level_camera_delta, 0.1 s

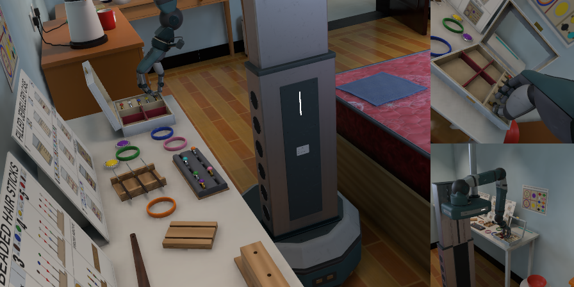R -276 553 1451, 7 100 2, -94 7 -32, 13, tips 14 33 124, 24 61 125, 6 61 125. Base. Camera 615, -7 47 88, 99 14 0

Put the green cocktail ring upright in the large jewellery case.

R500478500500500500501t501499500i500501500 B500500500
